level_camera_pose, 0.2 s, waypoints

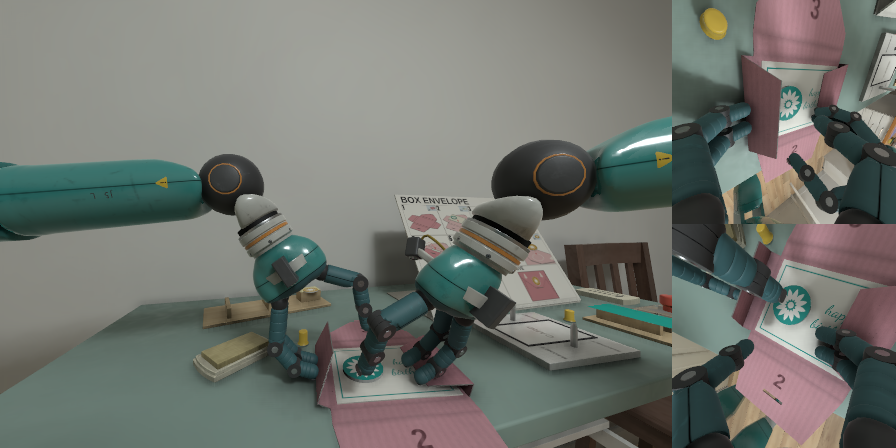R 64 156 262, -52 83 19, 77 35 54, 66, tips 0 -42 142, 12 41 143, -12 42 142. L 5 149 299, 55 83 7, 83 -55 11, 68, tips 0 41 141, 12 -43 142, -12 -44 142. Base. Head 9 0. Camera 190, 0 0 100, 100 0 0
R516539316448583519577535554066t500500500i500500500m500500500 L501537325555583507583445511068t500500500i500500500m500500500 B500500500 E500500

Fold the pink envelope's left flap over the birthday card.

R516540315448583518576537553069i500499501m500503502 L503536326556583506582444512052t500501500i500506500m500507500 E499500
